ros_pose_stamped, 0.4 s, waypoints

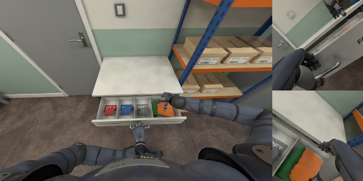R 462 -250 823, 3 0 -100, 99 -11 3, 96, tips 15 -12 123, 21 106 124, 4 106 125, -12 107 122, -28 101 104. L 308 -58 743, 50 -2 -87, -87 5 -50, 27, tips 15 -26 124, 21 -67 125, 4 -68 125, -12 -68 122, -27 -70 109. Base. Head -5 52. Camera 125 -7 1431, 61 -5 -79, -9 -100 0
right_pose: {position: {x: 0.4619, y: -0.2502, z: 0.8232}, orientation: {x: 0.744, y: 0.668, z: 0.011, w: 0.012}}
right_gripper: {position: 0.0960}
right_thumb: {thumb_x: 0.0152, thumb_y: -0.0121, thumb_z: 0.1230}
right_index: {index_x: 0.0210, index_y: 0.1058, index_z: 0.1241}
right_middle: {middle_x: 0.0041, middle_y: 0.1061, middle_z: 0.1252}
right_ring: {ring_x: -0.0124, ring_y: 0.1068, ring_z: 0.1218}
right_little: {little_x: -0.0278, little_y: 0.1013, little_z: 0.1039}
left_pose: {position: {x: 0.3076, y: -0.0580, z: 0.7434}, orientation: {x: -0.665, y: 0.700, z: -0.186, w: 0.179}}
left_gripper: {position: 0.0265}
left_thumb: {thumb_x: 0.0151, thumb_y: -0.0260, thumb_z: 0.1242}
left_index: {index_x: 0.0207, index_y: -0.0675, index_z: 0.1250}
left_middle: {middle_x: 0.0038, middle_y: -0.0676, middle_z: 0.1249}
left_ring: {ring_x: -0.0122, ring_y: -0.0678, ring_z: 0.1218}
left_little: {little_x: -0.0274, little_y: -0.0703, little_z: 0.1094}
base: {forward: 0.0000, left: 0.0000, turn_left: 0.000}
head: {pan: -0.088, tilt: 0.907}

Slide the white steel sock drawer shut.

right_pose: {position: {x: 0.4590, y: -0.2537, z: 0.8332}, orientation: {x: 0.738, y: 0.674, z: 0.014, w: 0.015}}
right_thumb: {thumb_x: 0.0153, thumb_y: -0.0121, thumb_z: 0.1231}
right_index: {index_x: 0.0209, index_y: 0.1059, index_z: 0.1245}
right_middle: {middle_x: 0.0041, middle_y: 0.1062, middle_z: 0.1252}
right_ring: {ring_x: -0.0124, ring_y: 0.1069, ring_z: 0.1218}
right_little: {little_x: -0.0285, little_y: 0.1042, little_z: 0.1021}
left_pose: {position: {x: 0.3094, y: -0.0583, z: 0.7406}, orientation: {x: -0.665, y: 0.700, z: -0.187, w: 0.179}}
left_gripper: {position: 0.0264}
left_thumb: {thumb_x: 0.0152, thumb_y: -0.0258, thumb_z: 0.1241}
left_index: {index_x: 0.0208, index_y: -0.0680, index_z: 0.1248}
left_middle: {middle_x: 0.0043, middle_y: -0.0680, middle_z: 0.1248}
left_ring: {ring_x: -0.0123, ring_y: -0.0673, ring_z: 0.1216}
left_little: {little_x: -0.0275, little_y: -0.0705, little_z: 0.1094}
head: {pan: -0.086, tilt: 0.907}
